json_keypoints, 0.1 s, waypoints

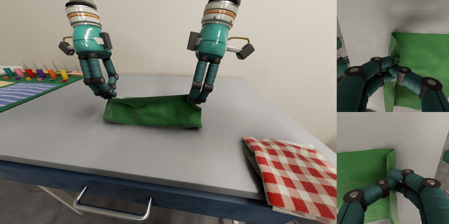R 448 -16 852, -18 15 -97, -98 -5 18, 0, tips 0 -1 141, 12 2 143, -12 5 145. L 446 214 852, -17 -15 -97, 98 0 -18, 0, tips 0 2 142, 12 -5 146, -12 -1 144. Base. Head 9 34. Camera 190 13 982, 82 12 -57, 15 -99 0
{"right": {"points": [469.8, -33.7, 968.5, 457.7, -15.2, 850.2, 438.1, -16.2, 853.7], "thumb": [0.0, -1.0, 140.9], "index": [11.5, 2.0, 143.2], "middle": [-11.5, 5.4, 145.3]}, "left": {"points": [466.6, 231.5, 969.0, 455.6, 213.6, 850.4, 435.9, 213.5, 853.9], "thumb": [0.0, 1.9, 142.1], "index": [11.5, -5.1, 145.6], "middle": [-11.5, -0.9, 143.5]}, "base": [0.0, 0.0, 0.000], "head": [0.148, 0.601]}

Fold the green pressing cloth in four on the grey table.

{"right": {"points": [509.8, -32.1, 967.2, 495.0, -14.3, 849.0, 475.4, -15.5, 853.0], "thumb": [0.0, 14.4, 131.0], "index": [11.5, -9.8, 137.0], "middle": [-11.5, -11.2, 135.8]}, "left": {"points": [494.7, 233.6, 967.5, 489.7, 216.0, 848.5, 469.8, 216.2, 851.0], "thumb": [0.0, -16.1, 130.7], "index": [11.5, 13.1, 136.3], "middle": [-11.5, 11.6, 137.1]}, "base": [0.0, 0.0, -0.001], "head": [0.144, 0.585]}
